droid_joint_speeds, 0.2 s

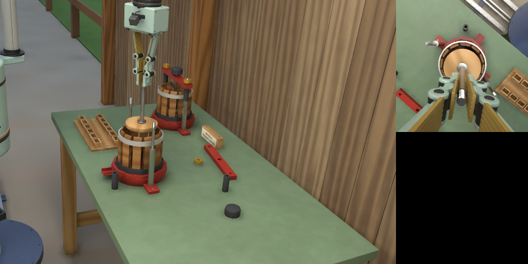R joints -33 27 119 0 33 116, 564 349 358, 1 0 -100, -99 -13 -1, 13. Torso joints 239. Base. Camera 1622 -680 832, -56 72 -40, 76 65 9

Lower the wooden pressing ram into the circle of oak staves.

[0.01, 0.13, 0.07, 0.00, -0.21, -0.01, 1.00, 0.000, 0.000, 0.000, 0.00]
